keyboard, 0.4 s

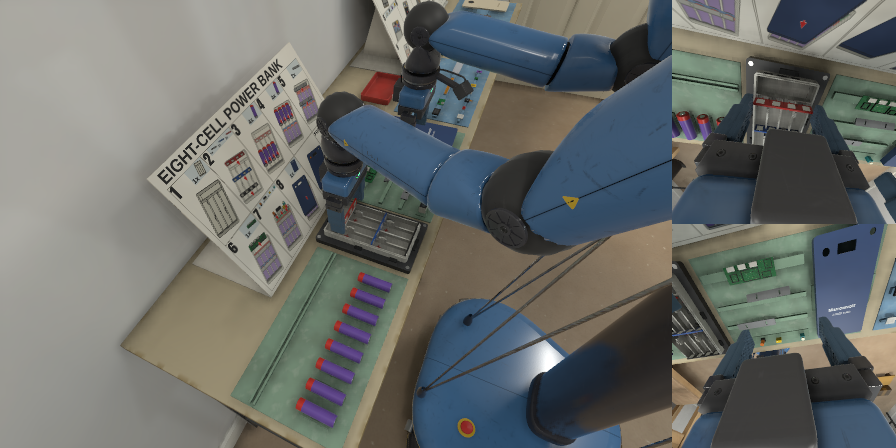R 133 522 643, 0 100 0, 42 0 91, 94. L -14 571 475, 0 100 0, 43 0 90, 84. Base. Camera 626, -5 79 61, 100 7 0

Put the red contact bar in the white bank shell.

L> a1 f10 s1 x10
